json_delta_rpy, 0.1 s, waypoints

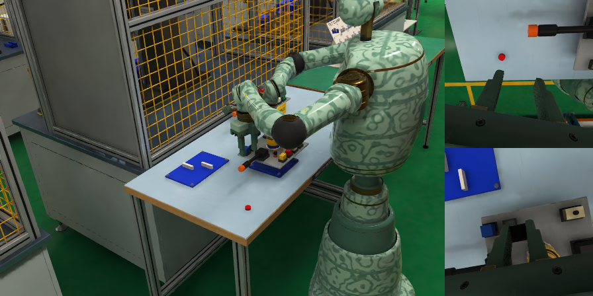R 430 86 165, 42 -11 -90, -23 -97 1, 21. L 369 331 210, 0 0 -100, -48 -88 0, 43. Base. Camera -151 1610 990, 38 -79 -49, -91 -40 -7

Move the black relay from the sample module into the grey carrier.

{"right": {"position": {"x": 11.7, "y": 17.3, "z": -11.0}, "rotation": {"roll": 1.1, "pitch": -0.3, "yaw": 3.5}, "grip": 0.00}, "left": {"position": {"x": -0.4, "y": -1.2, "z": 0.4}}}
